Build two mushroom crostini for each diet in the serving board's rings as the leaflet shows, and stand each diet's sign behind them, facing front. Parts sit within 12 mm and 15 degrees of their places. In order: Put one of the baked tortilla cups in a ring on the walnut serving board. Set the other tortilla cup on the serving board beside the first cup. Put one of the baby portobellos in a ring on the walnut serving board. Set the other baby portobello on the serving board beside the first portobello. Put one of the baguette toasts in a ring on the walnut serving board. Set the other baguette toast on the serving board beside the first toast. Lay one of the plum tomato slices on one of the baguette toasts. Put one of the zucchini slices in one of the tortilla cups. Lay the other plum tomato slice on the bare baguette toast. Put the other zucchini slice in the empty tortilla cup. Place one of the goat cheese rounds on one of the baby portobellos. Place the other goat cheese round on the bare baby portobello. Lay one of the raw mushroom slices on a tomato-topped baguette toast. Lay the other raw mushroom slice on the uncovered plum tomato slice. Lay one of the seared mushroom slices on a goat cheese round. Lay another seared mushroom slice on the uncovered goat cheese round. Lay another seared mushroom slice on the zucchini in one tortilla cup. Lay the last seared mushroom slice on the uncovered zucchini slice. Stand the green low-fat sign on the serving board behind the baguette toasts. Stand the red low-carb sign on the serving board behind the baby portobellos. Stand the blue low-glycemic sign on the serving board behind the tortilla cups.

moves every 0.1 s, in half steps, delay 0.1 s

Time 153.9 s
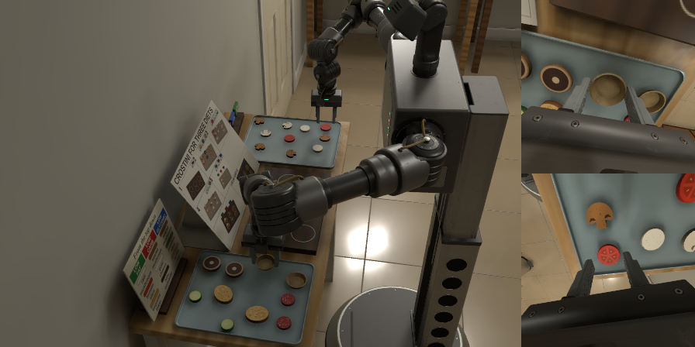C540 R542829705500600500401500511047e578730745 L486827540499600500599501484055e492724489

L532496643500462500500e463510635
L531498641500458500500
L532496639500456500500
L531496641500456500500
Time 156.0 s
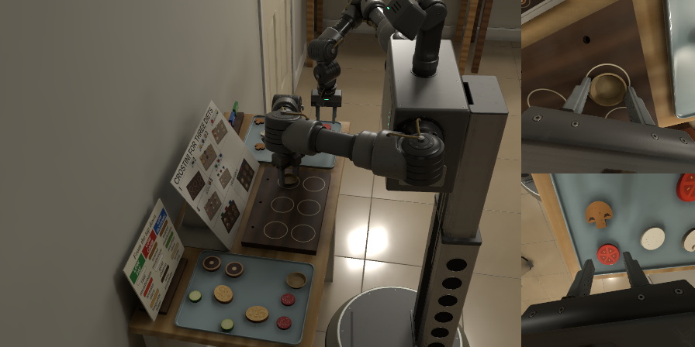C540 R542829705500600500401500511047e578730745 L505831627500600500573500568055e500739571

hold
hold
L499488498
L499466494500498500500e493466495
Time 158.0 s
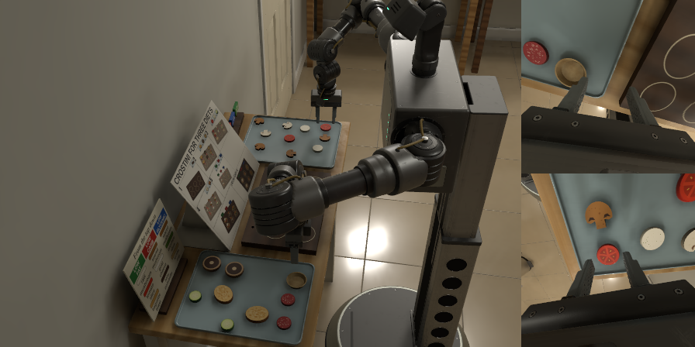C540 R542829705500600500401500511047e578731745 L506825532500600501505499600063e496727479

L503520425497482499500e545522421
L501528457497488499500
L499526480498492501500
hold
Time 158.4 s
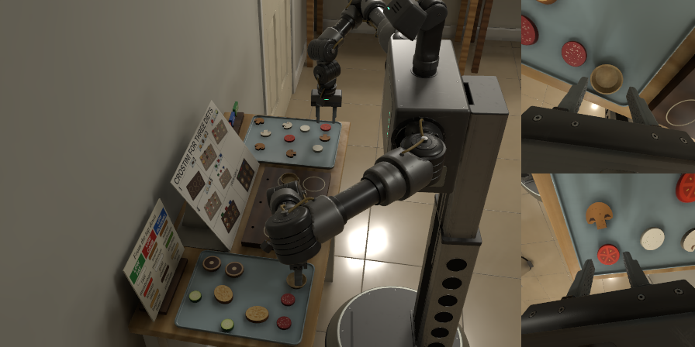C540 R542829705500600500401500511047e578730745 L506829522500600500495500600063e503732468

L500502500500500500500
hold
L500500500
L499502498
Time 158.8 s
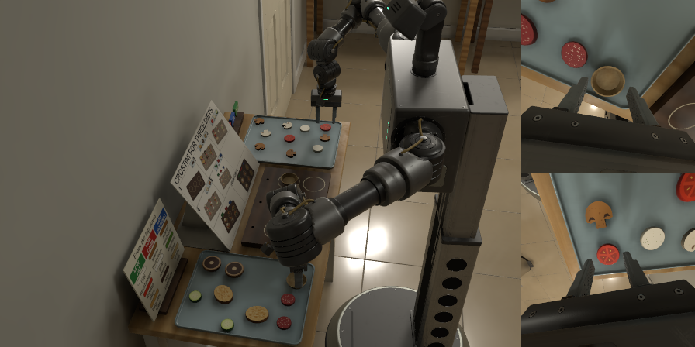C540 R542829705500600500401500511047e578730745 L506830521500600500495500600063e503732468

L497516499
L497530499
L498530501
L500520500500500500491
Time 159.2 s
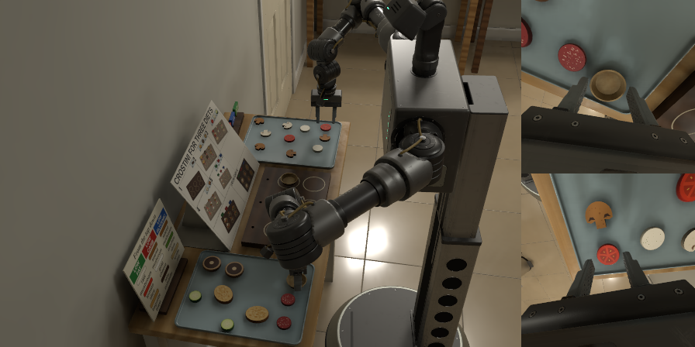C540 R542829705500600500401500511047e578730745 L506834521500600500495500600063e503736468

L500510500
L500504500
hold
L501496502
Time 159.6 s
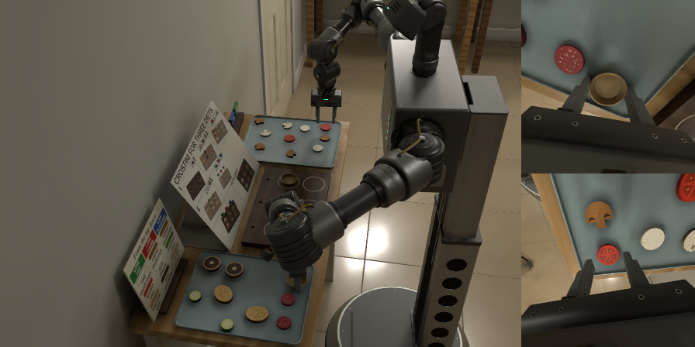C540 R542829705500600500401500511047e578730745 L506836521500600500495500600056e503737468

L501478506
L504460516
L510454555
L520464597
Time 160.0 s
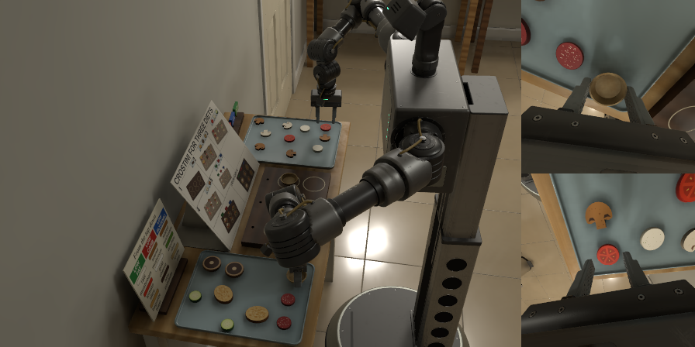C540 R542829705500600500401500511047e578730745 L507829526500600500495500600056e500733472

L523478627e429492643
L523490636e438498661
L524494638e452498667
L527496639e465486672
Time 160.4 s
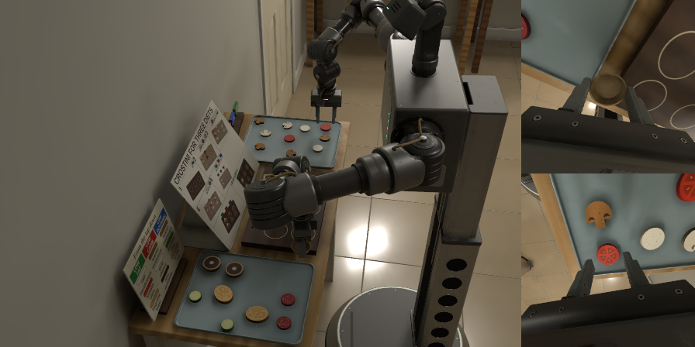C540 R542829706500600500401500511047e578731745 L512826553500600500495500600056e488732503

L527496634e484478669
L526496637e499484662
L525496639
L525498639
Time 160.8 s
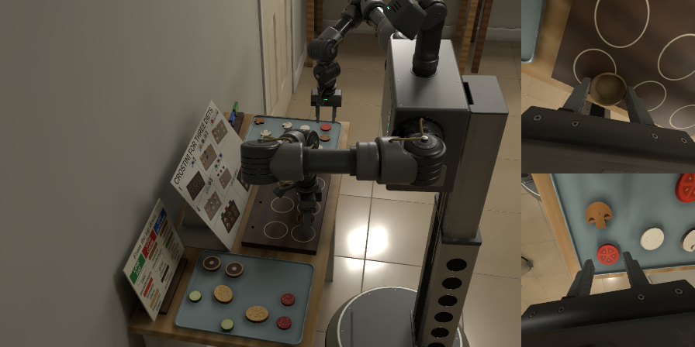C540 R542829705500600500401500511047e578730745 L517826580500600500495500600056e487729536

L526496637
L526496632
L526498628
L521502617501500502500
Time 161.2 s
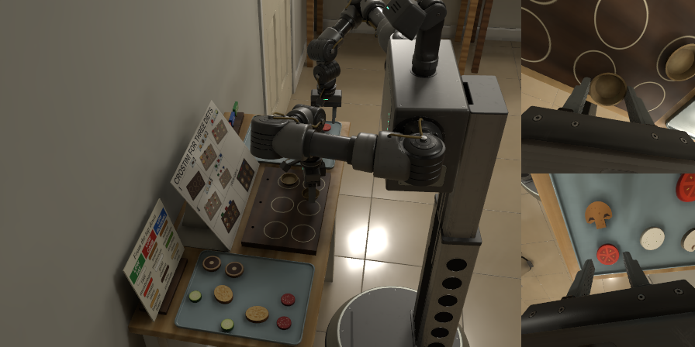C540 R542829705500600500401500511047e578730745 L523825607501600500495500600056e494731560

L516512595e542506584
L512524568
L505530533
L501530511e507534505
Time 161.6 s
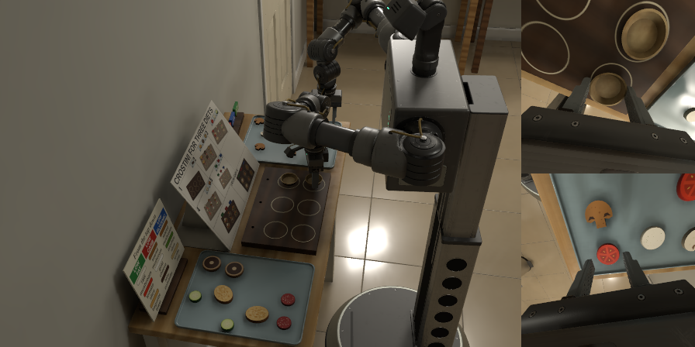C540 R542829706500600500401500511047e578730745 L526829622500600499495501600056e501733574

L499518498e500526496
L499508498
hold
hold
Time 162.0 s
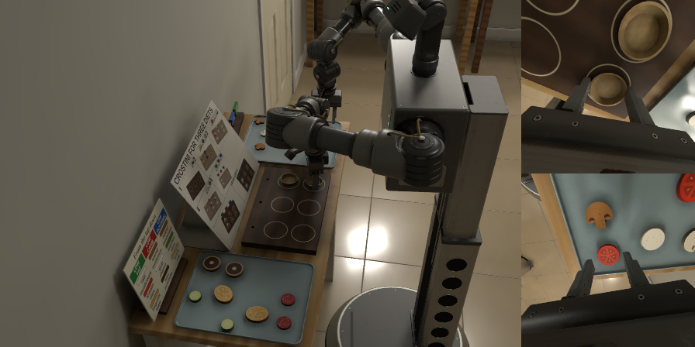C540 R542829705500600500401500511047e578730745 L525831622500600500495500600056e501737573

hold
L499502498500500500508
hold
hold
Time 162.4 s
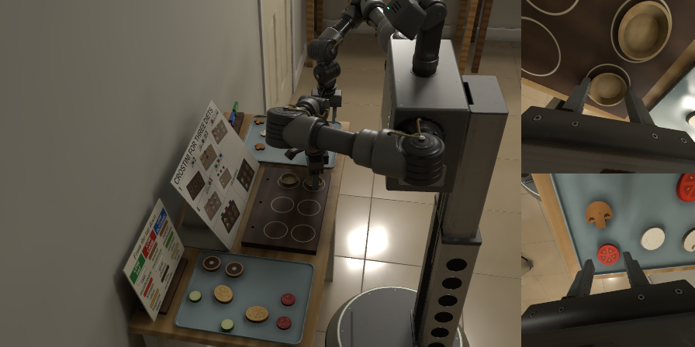C540 R542829705500600500401500511047e578730745 L525831622500600500495500600062e501737573

hold
L499488498
L497466495
L481454471500504500500
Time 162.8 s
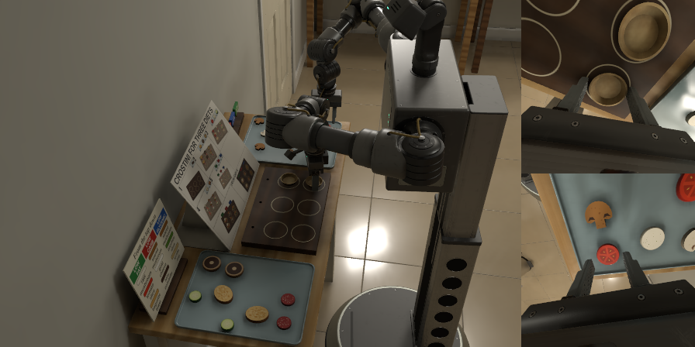C540 R542829706500600500401500511047e578730745 L525829622500600500495500600064e500735573

L454458436500506500500
L432474404500508500497
L421488387500510500497
L419500384500512500500
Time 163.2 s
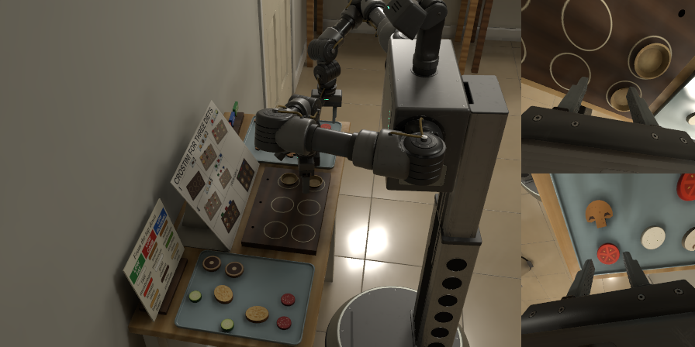C540 R542829705500600500401500511047e578730745 L513823606499600500500500600064e492729555

L418502382499512498500
L420502386499512498500
L421500387500514500500e486482379
L418502385500514500500e494476385
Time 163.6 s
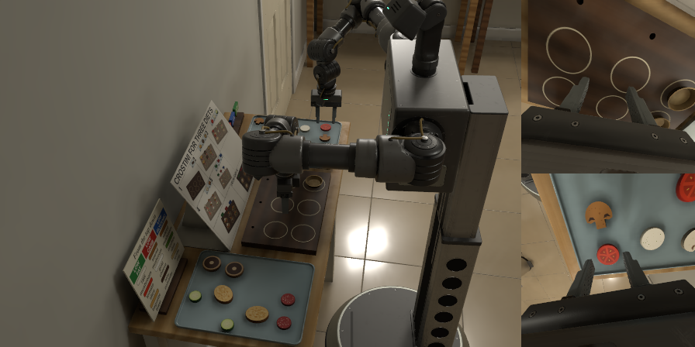C540 R542829705500600500401500511047e578730745 L497824583500600500509500600061e486727530

Re497500499 L418502385500514500500e500480388
L418500385500514500500
L421504383498514501500
L418498387499512503500
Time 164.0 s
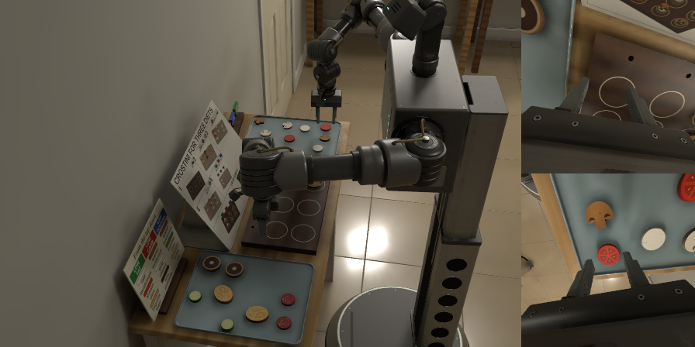C540 R542829705500600500401500511047e578730745 L480824559500600500519500598061e487723507

L421502387500512500500
L426504396500512500500
L434512408500510500500
L451520433498508501500
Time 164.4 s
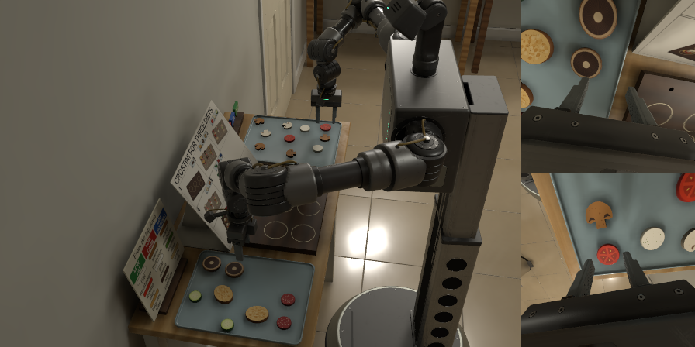C540 R542829705500600500401500511047e578730745 L465825538500600500527500596061e490723493

L471528461498506501500
L488524486
hold
L500504500
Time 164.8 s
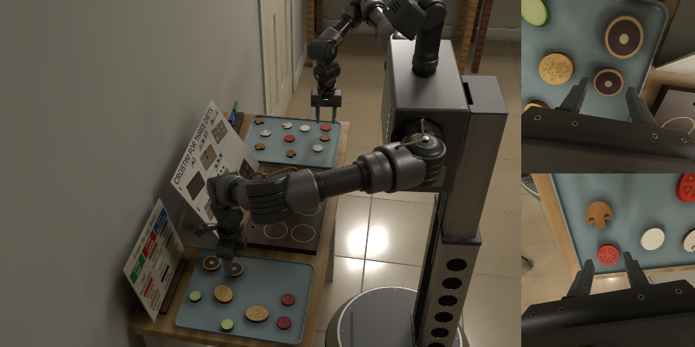C540 R542829705500600500401500511047e578730745 L461830533500600500529500596061e491726492

hold
hold
L500516500
L501532502
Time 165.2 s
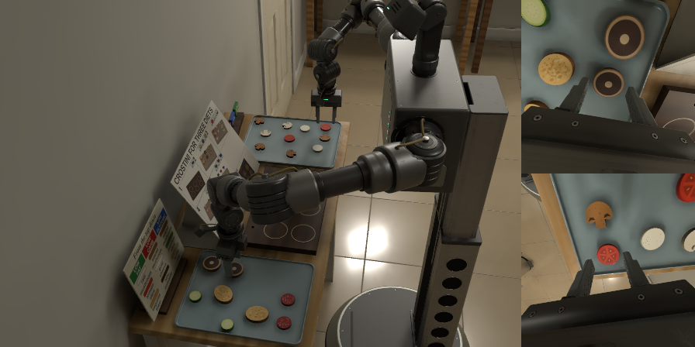C540 R542829705500600500401500511047e578730745 L461831533500600500529500596061e491727492

L501534502
L498522501501500502492e496510506
L499510498
hold
